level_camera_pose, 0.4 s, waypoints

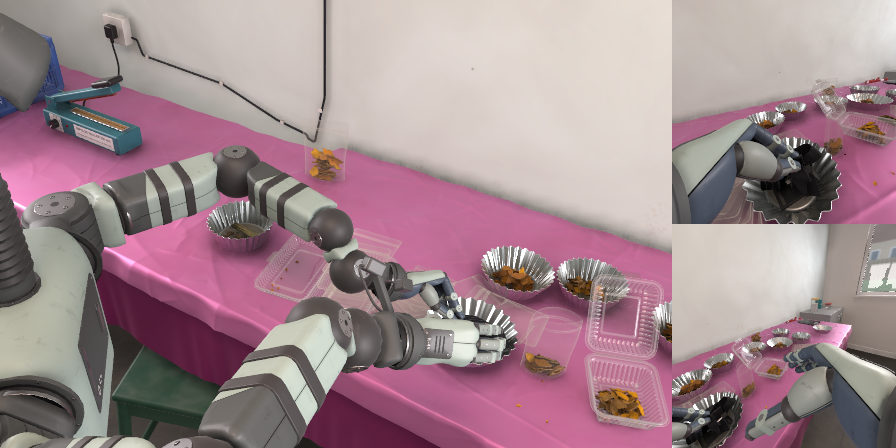R 170 605 606, 31 61 73, 94 -11 -31, 81, tips 13 -10 103, 18 88 104, 3 89 105, -11 90 102. L 209 749 781, 63 68 -37, -61 14 -78, 0, tips 13 -33 105, 19 -43 106, 3 -40 105, -10 -38 102. Camera 843, 1 59 81, 100 -1 0
R543651401531561573594489469081t500500500i500500500m500500500r500500500 L552687445563568463439514422000t500500500i500500500m500500500r500500500

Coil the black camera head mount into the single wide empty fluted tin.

Ri500501500 L551694447t505463478i496524487m501510494r500499500
